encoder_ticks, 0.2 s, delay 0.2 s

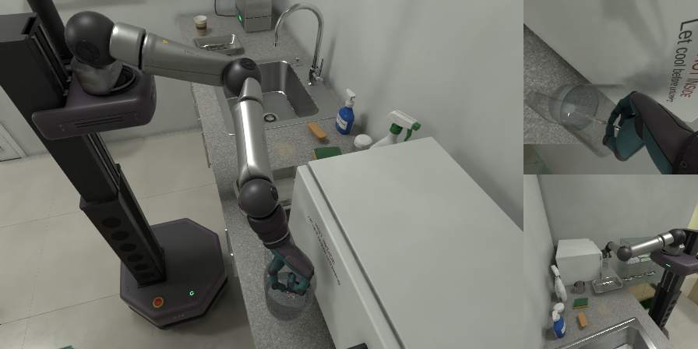R joints 13 107 -82 84 -45 -47 73, 364 -550 123, -37 -51 -78, 91 -36 -21, 0, tips 18 36 107, 19 52 109, 7 44 67, -10 41 60, -21 40 54. Torso joints 971. Camera 237 -760 802, 19 63 -76, 96 -27 1
2193,3268,1111,2999,1532,1517,2879,0,18,36,107,19,52,109,7,44,67,-10,41,60,-21,40,54,971

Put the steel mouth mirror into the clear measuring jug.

2197,3287,1123,2983,1553,1535,2873,0,18,40,105,20,49,106,6,44,68,-10,41,60,-21,40,55,971
